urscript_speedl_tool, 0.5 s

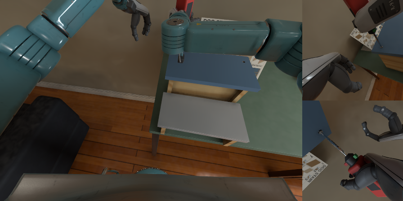R 149 196 510, 79 5 61, -61 3 79, 1, tips 25 21 126, 20 41 105, 5 34 94. L -42 275 522, 0 100 0, -62 0 -79, 40, tips 15 -19 124, 21 -74 125, 4 -75 125. Base. Camera 1372, 0 83 56, 100 0 0

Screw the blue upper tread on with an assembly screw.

speedl(in_tool([0.009, 0.000, 0.000, 0.00, 0.00, 0.00]), a=5) # right
rq_move(255) # right
set_thumb([0.000, 0.000, 0.000]) # right
set_index([0.000, 0.000, 0.000]) # right
set_middle([0.000, 0.000, 0.000]) # right
speedl(in_tool([0.000, 0.000, 0.000, 0.00, 0.00, 0.00]), a=5) # left
rq_move(148) # left
set_thumb([0.000, 0.000, 0.000]) # left
set_index([0.000, 0.000, 0.000]) # left
set_middle([0.000, 0.000, 0.000]) # left
set_base([0.000, 0.000, 0.000])
